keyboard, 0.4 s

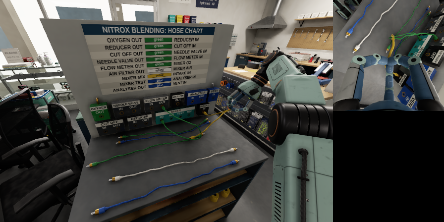R 317 305 516, -52 85 -1, -44 -26 86, 0, tips 0 -9 134, 4 1 133, -5 6 134. Base. Head -17 32. Camera 562, 0 53 85, 100 0 0

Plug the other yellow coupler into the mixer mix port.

> f3 w14 e2 j2 z20
